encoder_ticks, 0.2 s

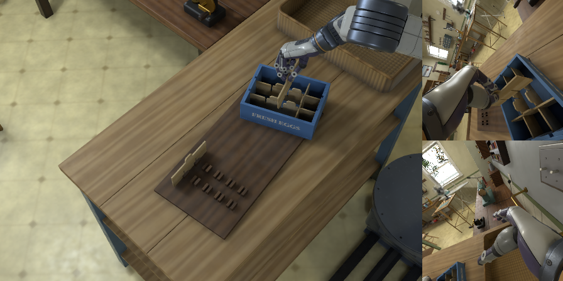R joints 65 39 -46 135 -141 82 -56, 507 -35 379, 33 82 -46, 92 -40 -4, 96, tips 15 -12 123, 21 106 124, 4 106 125, -13 107 122, -28 104 102. L joints -33 132 7 130 49 -64 98, 457 414 167, -8 37 -93, -92 -38 -7, 0, tips 15 -37 124, 23 -51 126, 6 -53 124, -10 -43 56, -21 -40 53. Torso joints 690. Base. Camera -134 1182 1281, 43 -35 -83, -68 -74 -5
2784,2490,1524,3585,446,2983,1406,96,15,-12,123,21,106,124,4,106,125,-13,107,122,-28,104,102,1673,3545,2129,3522,2605,1315,3166,0,15,-37,124,23,-51,126,6,-53,124,-10,-43,56,-21,-40,53,690,0,0,2048

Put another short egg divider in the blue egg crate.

2784,2490,1524,3585,446,2983,1406,96,15,-12,123,21,106,124,4,106,125,-13,107,122,-28,104,102,1657,3544,2141,3518,2602,1296,3200,0,17,-50,120,22,-44,124,5,-47,122,-10,-43,56,-21,-40,53,690,0,0,2048
